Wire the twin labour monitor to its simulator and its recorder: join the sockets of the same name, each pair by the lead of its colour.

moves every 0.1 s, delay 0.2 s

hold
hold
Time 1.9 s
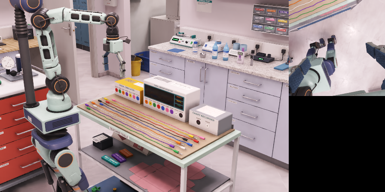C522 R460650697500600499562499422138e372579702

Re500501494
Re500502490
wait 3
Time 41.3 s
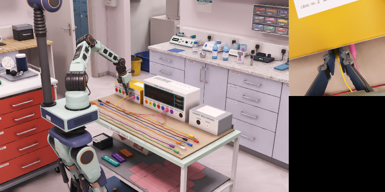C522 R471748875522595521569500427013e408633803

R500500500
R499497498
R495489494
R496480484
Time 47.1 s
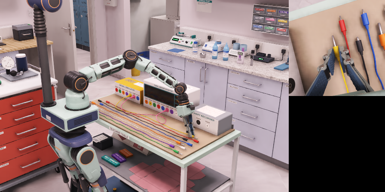C522 R569757731523594475427500431013e477651771

hold
hold
hold
R500490500
R498478501
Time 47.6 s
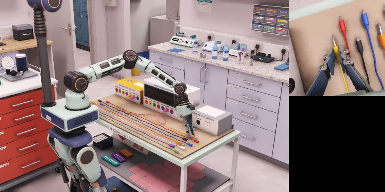C522 R569756731523594475427500431013e477651771

R492464508500498500500
R484458518500495500500
R473465532500487500500
R464480542499480500500e461462520
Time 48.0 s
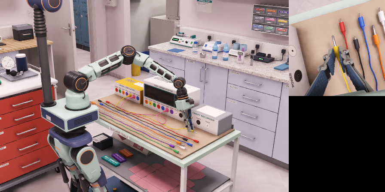C522 R566743735525594476430501429013e471640774

R460492548499475500500e460464516
R459498550500473501500e465464507
R459500549500471501500
R459500548500469501500
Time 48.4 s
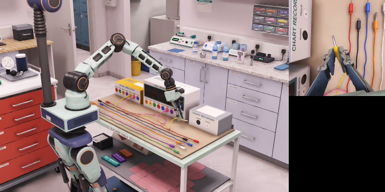C522 R548737757533594487464500407013e455623780

R460500547500469501500
R462500546500469500500
R462500547501469500500
R460499548501469501500
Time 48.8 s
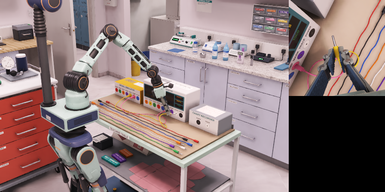C522 R533738775535594501504499400013e446609775

R459499547500470501500
R458500549500471501500
R459500549500474500500
R460501549501477500500
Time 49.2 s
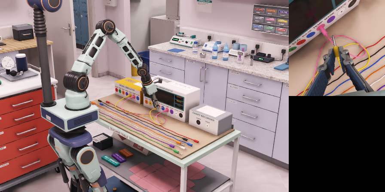C522 R515737796531594516547499412013e442602768

R462504549501484501500
R467508548500491501500e481510524
R480516541e486517529
R493521532501499500500e497521525
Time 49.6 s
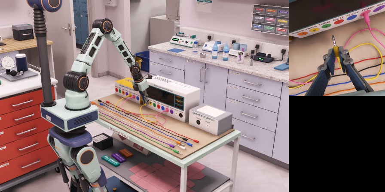C522 R498740820525594523568500427013e437602773

R504519519501500500500e507518515
R507513509
R505506503
R501502501
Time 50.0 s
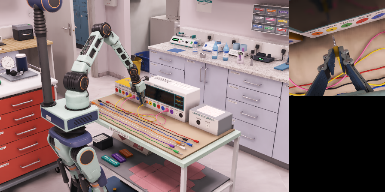C522 R498747827525594523568500427013e437610781

hold
hold
hold
R502499501
R504499503499500501500
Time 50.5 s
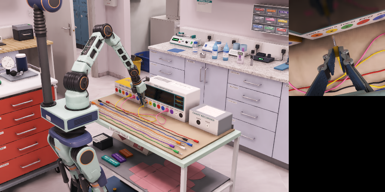C522 R499747827525594524568500427013e437611781

R504499504
R504499504
R504500503
R504500504
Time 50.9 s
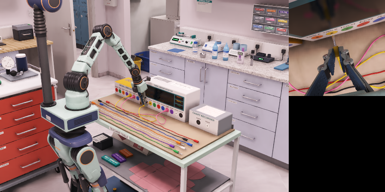C522 R500747829524594523568500427013e437612783

R504500504
R503500504
R504500503
R504500503
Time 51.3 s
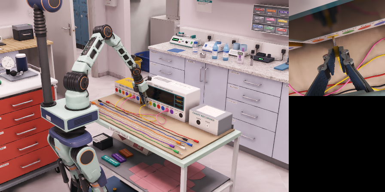C522 R502747830524594523568500427013e437613784

R504500503
R504499503
R505499504
R506500506
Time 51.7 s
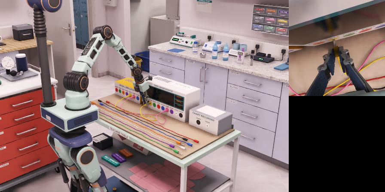C522 R503747831524594523568500427013e437614785

R507500506
R506499505
R506499506
R508499507
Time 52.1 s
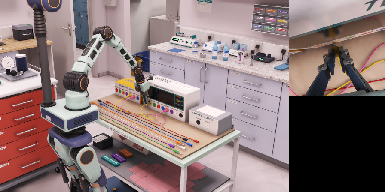C522 R504747832524595522568500427013e437616785

R509499508
R510499509
R511499511
R511499510
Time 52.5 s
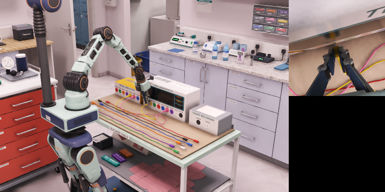C522 R505747833523595522568500427013e438617786

R510499510
R510498510
R511498511
R513498512
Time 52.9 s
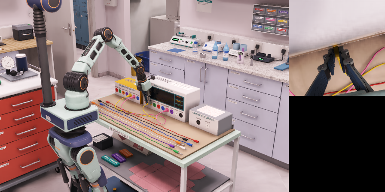C522 R507747835523595521568500427013e438618787

R501502501500500500500
hold
hold
hold
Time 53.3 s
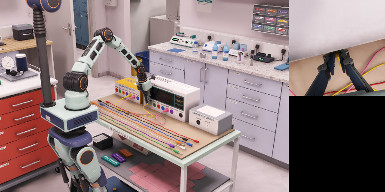C522 R507747835522595520568500427013e438618787

hold
hold
R500501500
R499501499
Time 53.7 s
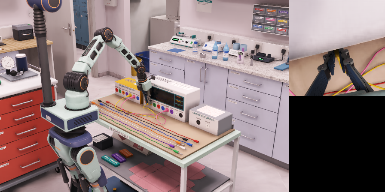C522 R507747835522595521568500427013e438618787

hold
hold
hold
hold
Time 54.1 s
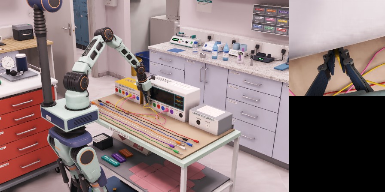C522 R507747835522595521568500427013e438618787

R499501499500500500510
R499501499500500500509
hold
hold
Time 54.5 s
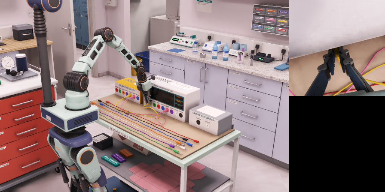C522 R506748834522595521568500427020e438618787

hold
R497493498
R491484495
R476479499500493500500
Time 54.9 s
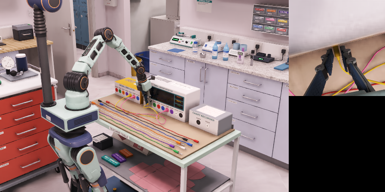C522 R506747834522595521568500427022e438617787

R460479507501485499500
R452485515501478499500
R453493520501472498500
R457499521502469499500
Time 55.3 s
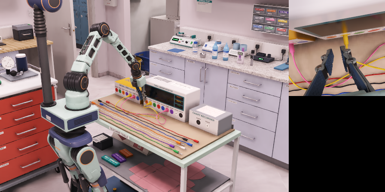C522 R491738837518595526581500442022e432607780

R460500521503468500500
R463500520503468500500
R463501520503468500500
R463502520503469500500
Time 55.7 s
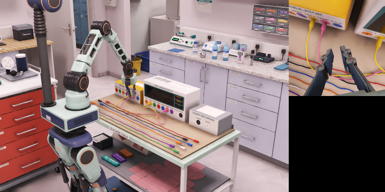C522 R473738846505594535599500485022e437605775

R463501519503469501500e513508501
R460502520503468501500e511511505
R459503521503468501500
R456508522502469501500
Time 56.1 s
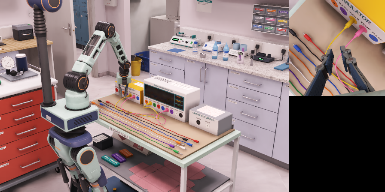C522 R457739855488592537595500532022e443608775

R453512523502471502500
R459519520502480502500
R470525515501491501500
R482524509
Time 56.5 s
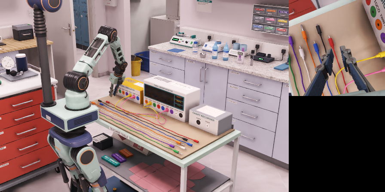C522 R438744864472591531574500567022e445617782

R490518504
R497509501
hold
R500500500
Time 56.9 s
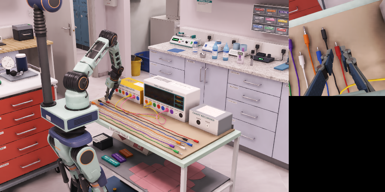C522 R433752867471591531573500568022e444622787

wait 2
R500504501
R499510502500499500500
R499513502
R500512501
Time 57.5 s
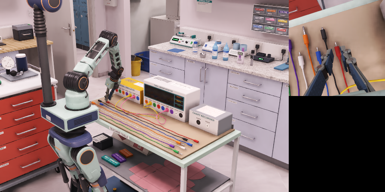C522 R433753867471591531573500568022e445624788

R500507500
hold
R500502500
R500502500500500500478
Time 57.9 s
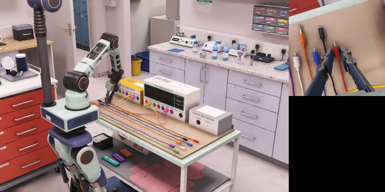C522 R432757867471591531573500569022e446626789

hold
hold
hold
hold
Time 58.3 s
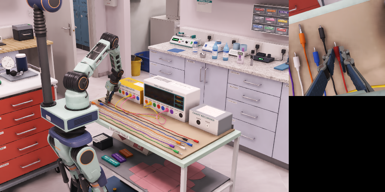C522 R432757867471590531573500569013e446626789

hold
hold
hold
R501491500
R501480500500503500500
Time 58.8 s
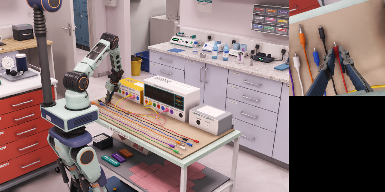C522 R432757867471590531573500569012e446627789

R500470502500514500500
R499468505499525500500
R499471510499531500500
R499477515500533500500
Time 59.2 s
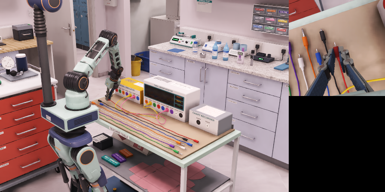C522 R433748868475590535582500558012e440616785

R500484519500533500500
R500489521499533500500
R499493524499534500500e431506517
R499497525500534499500e427516519
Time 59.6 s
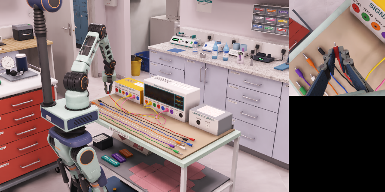C522 R433739874494591542599501513012e419610788

R499500525500534499500e429527519
R500502526500534499500e434539518
R502506528500533499500e444550518
R504509528500531499500e459556518
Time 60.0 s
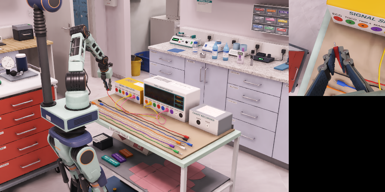C522 R433738885515591539593501464012e390621796

R507515526501524499500
R510520522501515499500
R511519515501507500500
R509514509
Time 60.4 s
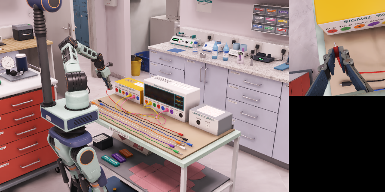C522 R435742896530591530572499430012e380644804

R504507504
hold
R500500500
hold
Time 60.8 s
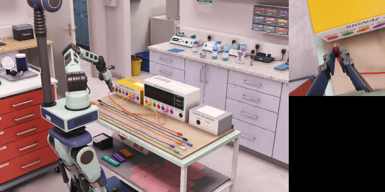C522 R438748900531591529569500428012e383648805

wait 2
R501499502
R503499504501501500500
R504499505
R504500505
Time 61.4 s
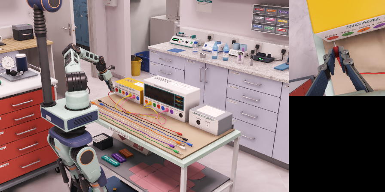C522 R438747900531590529569500428012e384649806

R504500504500500499500
R505500503
R504500504
R505499504
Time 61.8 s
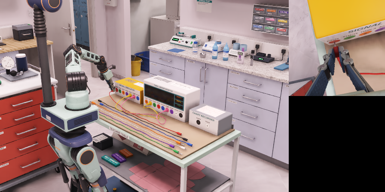C522 R440747902532590530568500427012e385651806

R505499504
R506499505
R506499506
R507499506
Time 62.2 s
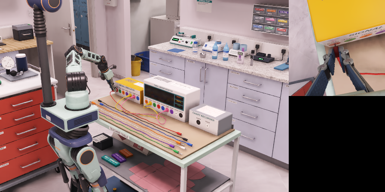C522 R441747904531590529568500427012e388652807

R508499507
R509499508
R509498509
R510498509
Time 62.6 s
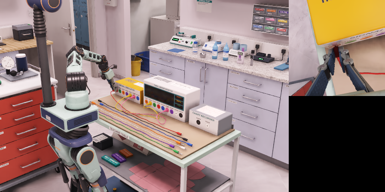C522 R442747904531591528568500427012e390654808

R512498511
R501500500501500499500
R500500500502500498500
hold
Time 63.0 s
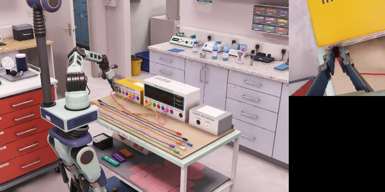C522 R442747905530592527568499427013e391654808

hold
hold
hold
R500498499502500499500
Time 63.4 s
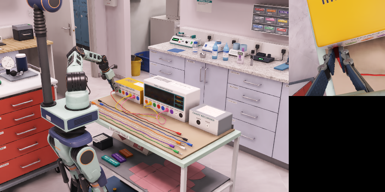C522 R442748905531591528568499427012e390653808

R499498498
hold
hold
R500499499500500500500
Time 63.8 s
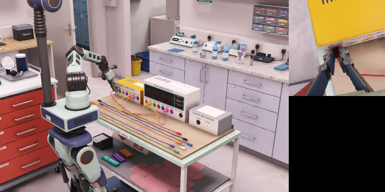C522 R442748905532590530569500427012e388652807

hold
hold
hold
R500500500
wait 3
R500500500500500500510
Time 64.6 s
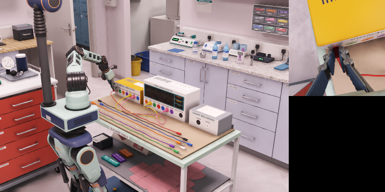C522 R442748905532590530569500427012e388652807

hold
hold
hold
hold
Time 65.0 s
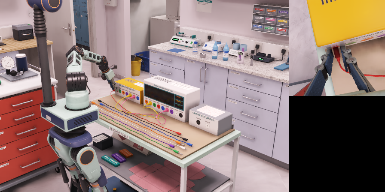C522 R442747905532590530569500427023e388652807

R496494496
R492484490499500500500
R496476476
R509477458
R523484447500503501500
